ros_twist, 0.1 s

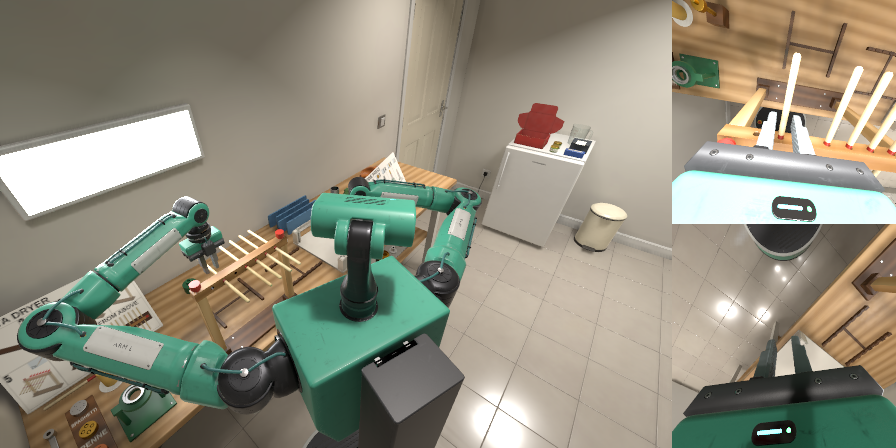R 474 -267 1131, 0 0 -100, 34 94 0, 22. L 514 252 1197, 0 0 -100, 34 -94 0, 22. Base. Camera -296 235 1865, 71 -38 -59, -48 -87 -2

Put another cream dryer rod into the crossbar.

right_twist: {linear: {x: 0.000, y: -0.005, z: -0.001}, angular: {x: 0.00, y: 0.00, z: 0.00}}
right_gripper: {position: 0.022}
left_twist: {linear: {x: 0.048, y: 0.160, z: 0.072}, angular: {x: 0.04, y: -0.06, z: 0.37}}
left_gripper: {position: 0.022}
cmd_vel: {linear: {x: 0.000, y: 0.000}, angular: {z: 0.00}}
